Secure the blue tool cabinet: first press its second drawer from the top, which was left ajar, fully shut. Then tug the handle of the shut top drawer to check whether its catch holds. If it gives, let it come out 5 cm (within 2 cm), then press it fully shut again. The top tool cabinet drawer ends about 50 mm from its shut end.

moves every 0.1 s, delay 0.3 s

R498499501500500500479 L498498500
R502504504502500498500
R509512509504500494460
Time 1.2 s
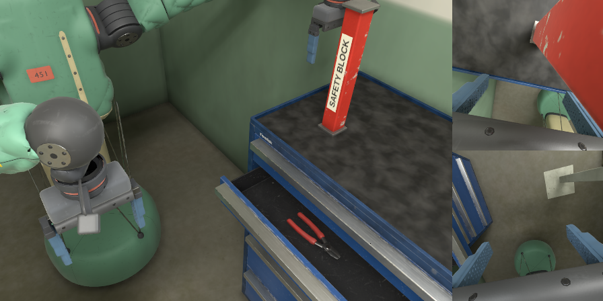C541 R451622335500600500419500441110e325586345 L562608468500600500419500441110e527577588

R517522515506500490464
R523529521509500487460
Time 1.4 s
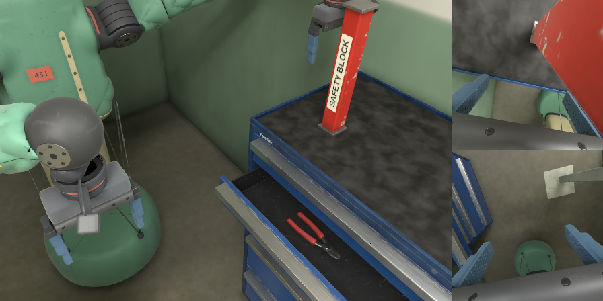C541 R451623335501600501419501441089e325586345 L562608468500600500419500441110e527577588

R527533524511500485463e506536495
R527534524511500485468
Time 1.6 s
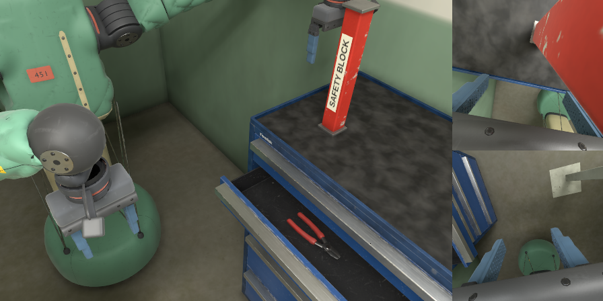C541 R455627338507600505419508441053e325590344 L562608468500600500419500441110e527577588

R527533524510500484500
R528534525511500484500
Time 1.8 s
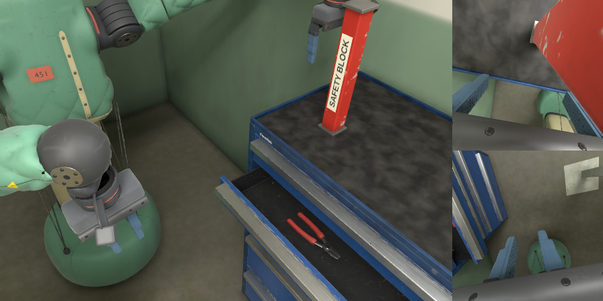C541 R460634343517598512421521443016e325597343 L562608468500600500419500441110e527577588

R527533525511500484500
R527533525511500484500
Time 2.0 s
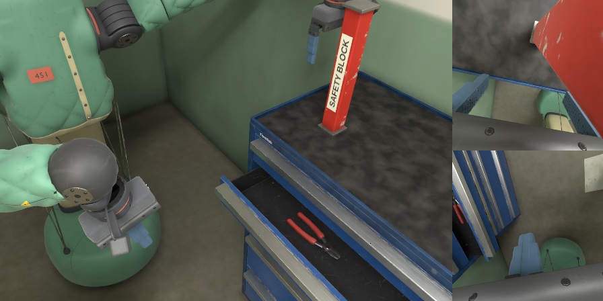C541 R466641348526594519424533444000e325605342 L562608468500600500419500441110e527578588

R527533524511500484500e508548502
R528534525511500483500e510550504
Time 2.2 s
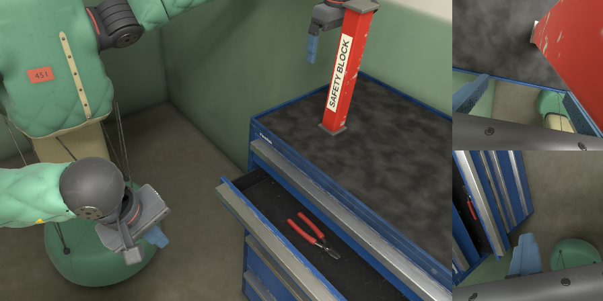C541 R473650354538588528429548448000e326614341 L562608468500600500419500441110e527578588

R527531524511501484500e511550506
R526533524511501484500e511554508
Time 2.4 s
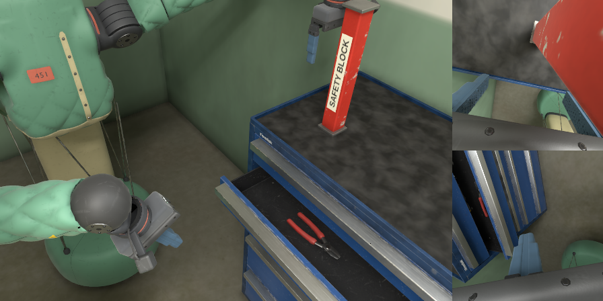C541 R479657360548581535435559453000e326623341 L562608468500600500419500441110e527577588

R527531523511500484500e513553510
R527532524511500484500
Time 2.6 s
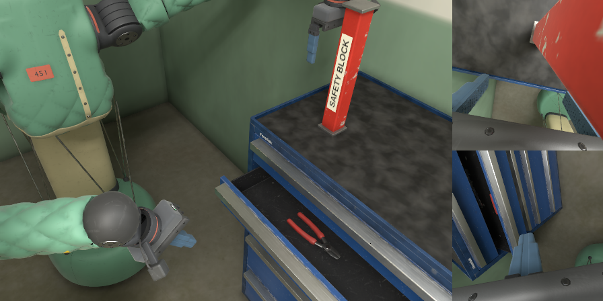C541 R484662363554574540440567457000e327632342 L562608468500600500419500441110e527577589

R527532524511500484500
R526531524511500484500
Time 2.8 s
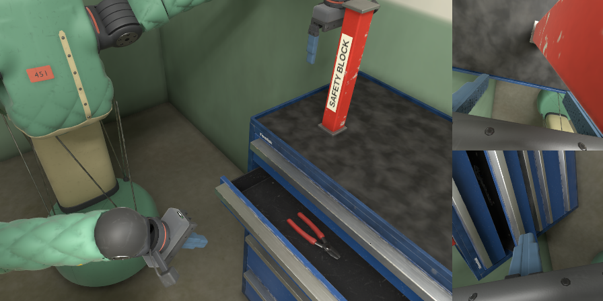C541 R489669368562565545447576462000e329642344 L562608468500600500419500441110e527577588

R525531523511500484500
R524530523510501484500
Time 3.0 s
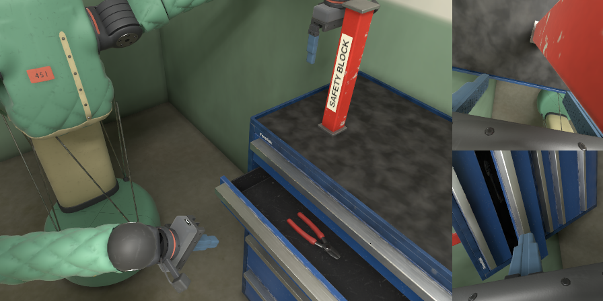C541 R495676373568554550456584468000e331653347 L562608468500600500419500441110e527578588

R520525518509501486500
R516519515507501489500e517543527
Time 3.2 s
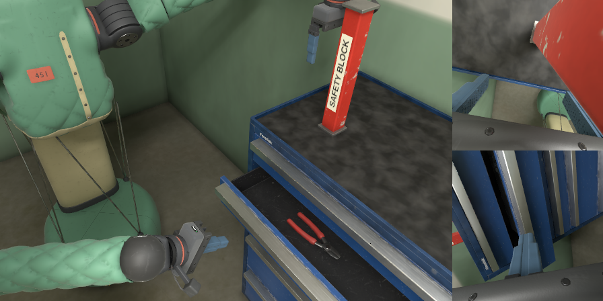C541 R500682378573542554466591475000e334666351 L562608468500600500419500441110e527578588

R510512509505500493500
R503504505502500497500
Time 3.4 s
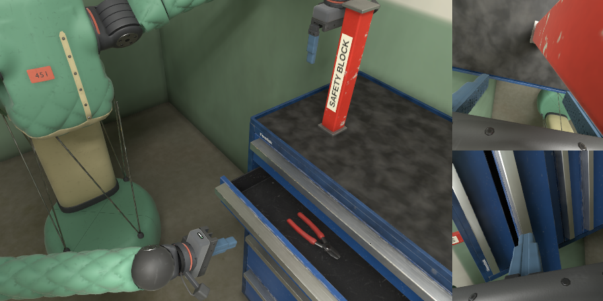C541 R505688382577532556474595482000e336678357 L562608468500600500419500441110e527577588

hold
hold
